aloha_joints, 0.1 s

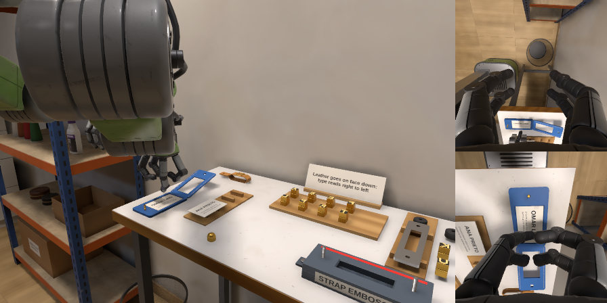R joints -47 -20 72 51 135 127 91, 357 97 45, 0 1 -100, -1 100 1, 0, tips 0 -1 146, 18 12 110, -18 11 109, -18 -11 109. L joints 31 -32 83 63 118 150 -91, 388 381 119, 0 0 -100, 100 2 0, 59, tips 18 38 147, 18 -37 147, -18 -37 147, -18 38 147. Torso joints 718. Base. Camera -103 -476 336, 76 59 -27, 61 -79 -1
[0.536, -0.566, 1.448, 1.099, 2.067, 2.612, -1.591, 0.47, 0.018, 0.038, 0.147, 0.018, -0.037, 0.147, -0.018, -0.037, 0.147, -0.018, 0.038, 0.147, -0.815, -0.356, 1.248, 0.888, 2.361, 2.212, 1.589, 0.00, 0.000, -0.001, 0.146, 0.018, 0.012, 0.110, -0.018, 0.011, 0.109, -0.018, -0.011, 0.109, 0.718, 0.000, 0.000, 0.000]

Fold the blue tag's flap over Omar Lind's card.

[0.536, -0.565, 1.448, 1.098, 2.067, 2.612, -1.591, 0.48, 0.018, 0.039, 0.146, 0.018, -0.038, 0.147, -0.018, -0.038, 0.147, -0.018, 0.038, 0.147, -0.807, -0.343, 1.265, 0.862, 2.355, 2.223, 1.505, 0.00, 0.000, 0.000, 0.146, 0.018, 0.012, 0.109, -0.018, 0.011, 0.108, -0.018, -0.011, 0.109, 0.718, 0.000, 0.000, 0.000]
